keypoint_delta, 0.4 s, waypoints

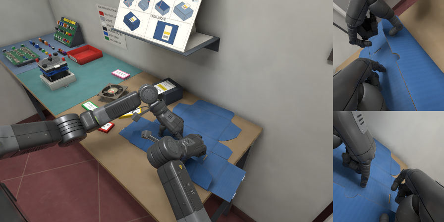R 70 601 469, 17 97 18, 67 -25 70, 32, tips 17 14 107, 16 78 107, 7 43 74, -10 40 67, -22 39 60. L 2 631 566, 4 100 6, -83 0 55, 73, tips 15 13 123, 15 -107 123, 6 -43 75, -10 -40 66, -21 -39 60. Base. Camera 643, -2 64 77, 100 3 0

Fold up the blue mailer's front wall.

R484493448526492545500478546t498501499r500500500l500500500 L499519500510501488485501505t505487504i503507503m500500500r499500500l500500500 B500500500
